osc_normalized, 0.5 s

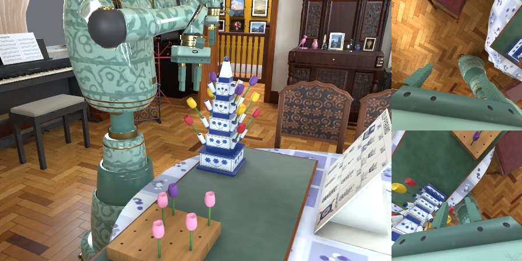R 341 -298 345, -4 -10 -99, -79 -61 9, 39. L 346 340 422, 0 0 -100, 1 -100 0, 110. Base. Camera 506 -1281 568, -14 93 -34, 99 15 1

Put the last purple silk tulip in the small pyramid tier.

[-0.016, -0.632, -0.379, 0.271, 0.113, -0.120, 0.30, 0.000, 0.000, 0.000, 0.000, 0.000, 0.000, -1.00, 0.000, 0.000, 0.000]
